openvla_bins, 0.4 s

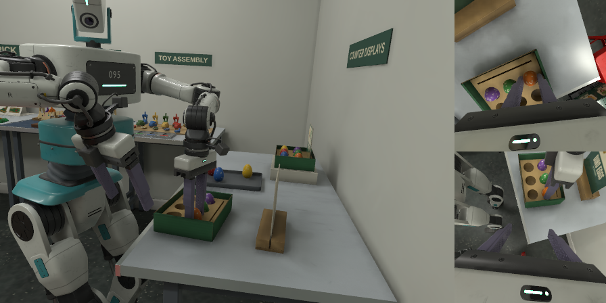R -219 103 708, 16 80 57, 86 16 -48, 100. L -88 167 855, -6 97 24, -49 18 -85, 38. Base. Camera 1200, 5 -97 -24

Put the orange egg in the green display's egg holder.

128 128 128 128 128 128 199 128 129 128 128 128 128 106 128 128 128
